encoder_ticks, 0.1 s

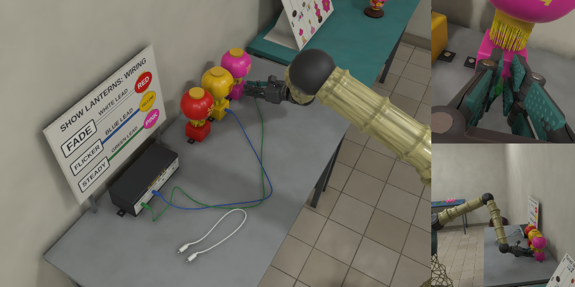R joints 127 51 -72 102 -25 68 -136, 202 -1080 58, 46 -83 -33, -87 -49 0, 12. Torso joints 569. Base. Camera 924 -44 1142, -32 -58 -75, -88 47 1
3493,2624,1229,3206,1766,2822,497,12,569,0,0,2048

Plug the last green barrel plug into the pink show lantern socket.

3491,2631,1233,3200,1770,2830,494,6,569,0,0,2048
